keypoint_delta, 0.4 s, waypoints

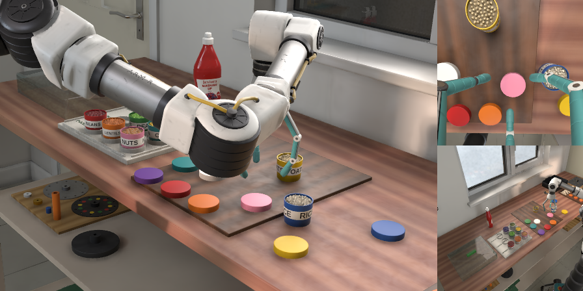R 104 582 1337, -1 100 1, 18 1 -98, 81, tips 0 -47 199, 41 24 200, -41 23 199. Base. Camera 1603, 1 37 93, 100 -2 0

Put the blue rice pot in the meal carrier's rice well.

R574516431501501502502500493t500500500i500500500m499500500 B500500500
